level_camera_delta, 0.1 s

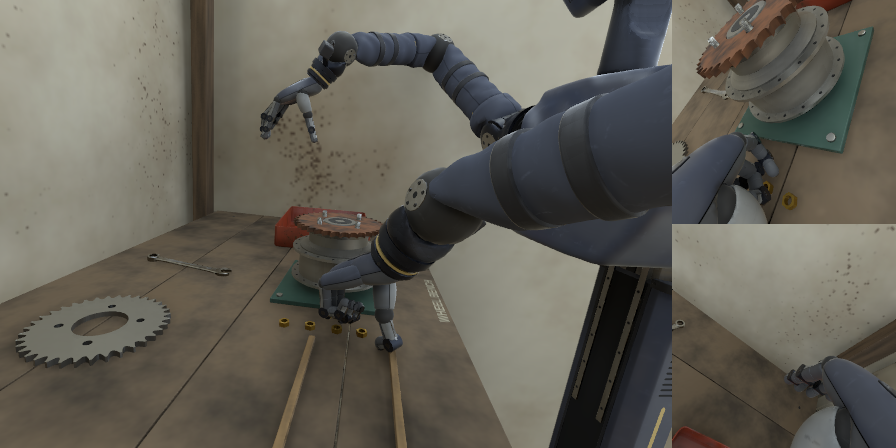R -110 -5 825, 0 100 0, -99 0 10, 96, tips 15 -12 123, 21 106 124, 4 106 125, -13 107 122, -28 104 102. L 49 246 405, 0 100 -1, 67 -1 -74, 39, tips 15 -7 109, 16 -79 107, 6 -43 74, -10 -40 65, -22 -39 59. Base. Camera 246, 2 23 97, 100 -8 0

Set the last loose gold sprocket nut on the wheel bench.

R500499500 L494479500501498500496t501495498i500500500m500500500r500500501l500500500 B500500500
